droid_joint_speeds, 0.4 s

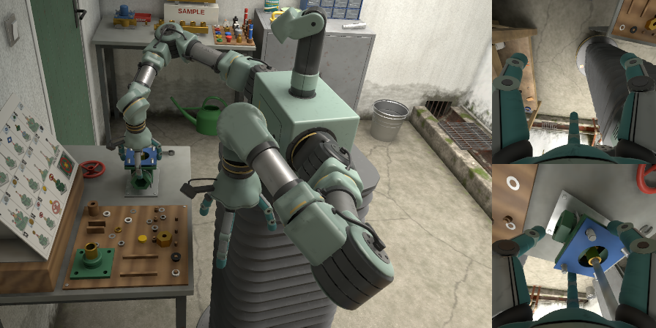R joints 103 56 -125 118 -122 88 -44, 401 -334 105, -6 -14 -99, -17 -97 15, 107, tips 0 -57 148, 58 29 147, -57 28 147. L joints 121 68 -81 136 -104 134 -36, 278 298 365, 0 0 -100, 50 -87 0, 142, tips 0 82 147, 71 -41 147, -71 -41 147. Torso joints 407. Base. Camera 487 890 967, -29 -77 -57, -95 29 9

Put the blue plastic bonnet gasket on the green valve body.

[-0.03, 0.00, 0.03, -0.01, -0.02, 0.01, 0.00, 0.35, 0.000, 0.000, 0.000, 0.000, 0.000, 0.000, 0.000, 0.000, 0.000, 0.02, -0.01, 0.00, -0.02, 0.00, 0.03, -0.02, 0.00, 0.000, 0.000, 0.000, 0.000, 0.000, 0.000, 0.000, 0.000, 0.000, -0.009, 0.000, 0.000, 0.000]
